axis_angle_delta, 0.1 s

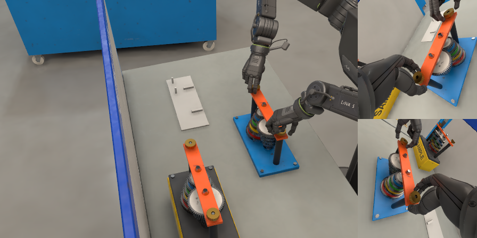R 430 -113 174, -1 -2 -100, 65 76 -2, 36, tips 12 15 105, 20 64 105, 5 63 105, -8 34 55, -18 33 48. L 427 113 171, -3 2 -100, -85 52 3, 36, tips 13 -15 104, 20 -64 105, 5 -64 105, -8 -34 53, -18 -33 49. Base. Camera 847 862 1047, -10 -71 -70, -97 21 -8

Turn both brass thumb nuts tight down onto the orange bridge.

right position: 0.3 0.0 0.1; rotation: 0.03 0.00 1.00 31.3; gripper: 3.6; thumb: 0.0 0.0 0.0; index: 0.0 0.0 0.0; middle: 0.0 0.0 0.0; ring: 0.0 0.0 0.0; little: 0.1 0.0 0.1
left position: 0.4 -0.1 0.2; rotation: -0.01 -0.04 1.00 35.4; gripper: 3.6; thumb: 0.0 0.0 0.0; index: 0.0 -0.1 0.0; middle: 0.0 0.0 0.0; ring: 0.0 0.0 0.2; little: 0.0 0.0 0.0
base: 0.0 0.0 0.0
